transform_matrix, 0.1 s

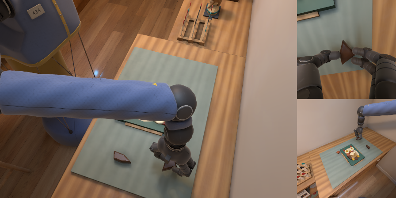R 924 -301 74, 0 0 -100, 100 -7 0, 30, tips 0 -28 159, 15 24 160, -15 24 160. Base. Camera 980 -578 893, -26 49 -83, 88 47 0
matrix: 0.072 0.997 0.001 0.924 0.997 -0.072 -0.002 -0.301 -0.002 0.001 -1.000 0.074; gripper: 0.030; thumb: 0.000 -0.028 0.159; index: 0.015 0.024 0.160; middle: -0.015 0.024 0.160
base: 0.000 0.000 0.000

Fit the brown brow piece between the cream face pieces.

matrix: -0.323 0.946 -0.005 0.911 0.946 0.323 0.006 -0.275 0.008 -0.003 -1.000 0.074; gripper: 0.015; thumb: 0.000 -0.022 0.156; index: 0.015 0.019 0.158; middle: -0.015 0.020 0.158
